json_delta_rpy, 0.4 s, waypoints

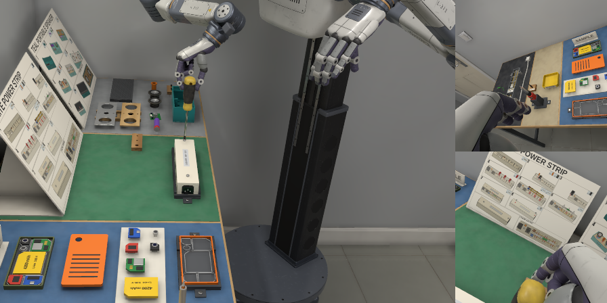R 404 -60 228, 14 21 -97, 86 -50 2, 15, tips 15 26 124, 15 67 125, 6 45 63, -10 43 56, -22 41 51. L 428 455 466, 0 0 -100, -100 0 0, 96, tips 15 12 123, 21 -106 124, 4 -106 125, -13 -107 122, -28 -104 102. Base. Camera 1273 1106 846, -58 -65 -49, -78 62 10

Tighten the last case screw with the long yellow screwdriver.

{"right": {"position": {"x": -0.3, "y": -0.3, "z": 10.1}, "rotation": {"roll": 0.0, "pitch": 0.1, "yaw": 10.6}, "grip": 0.01, "thumb": {"thumb_x": 2.5, "thumb_y": 25.7, "thumb_z": -8.9}, "index": {"index_x": 4.3, "index_y": -23.8, "index_z": -8.8}, "middle": {"middle_x": 0.0, "middle_y": 0.2, "middle_z": 0.6}, "ring": {"ring_x": -0.1, "ring_y": -0.5, "ring_z": 0.7}, "little": {"little_x": 0.7, "little_y": 0.1, "little_z": 0.6}}, "left": {"position": {"x": 0.2, "y": -0.3, "z": 0.0}}, "base": {"forward": 0.1, "left": 0.1, "turn_left": 0.0}}
